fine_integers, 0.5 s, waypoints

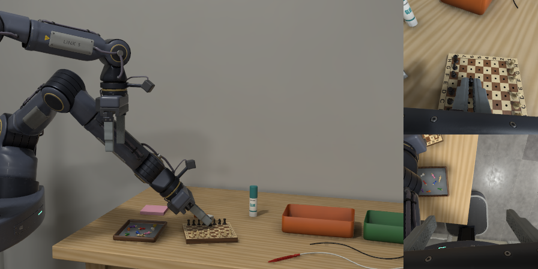R 436 -92 1088, 0 0 -100, 0 -100 0, 110. L 652 94 839, 71 15 -69, 20 -98 -1, 6. Camera 787 -1585 1347, -9 98 -15, 100 9 0
43594,-9246,108817,-31415,3,35,11000,65165,9377,83879,-27906,-2699,-11999,649

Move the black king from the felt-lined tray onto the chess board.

43587,-9238,108819,-31420,3,18,11000,65160,9364,83546,-27901,-2696,-12006,696
